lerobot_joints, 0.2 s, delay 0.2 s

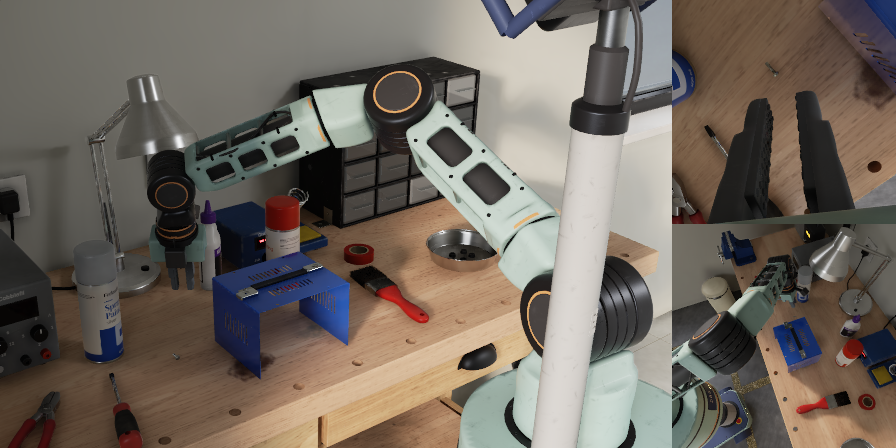R joints 16 62 56 79 -68 69 -82, 700 124 135, 17 -18 -97, -71 -70 1, 14. Torso joints 275. Camera -419 971 884, 61 -68 -41, -74 -68 2
{"j1.pos": 16.1, "j2.pos": 62.0, "j3.pos": 56.5, "j4.pos": 78.8, "j5.pos": -68.2, "j6.pos": 68.7, "j7.pos": -82.3, "grip.pos": 18, "t1.pos": 274.9}

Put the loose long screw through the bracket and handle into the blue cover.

{"j1.pos": 16.5, "j2.pos": 70.3, "j3.pos": 56.9, "j4.pos": 78.0, "j5.pos": -72.7, "j6.pos": 62.1, "j7.pos": -99.5, "grip.pos": 18, "t1.pos": 274.6}
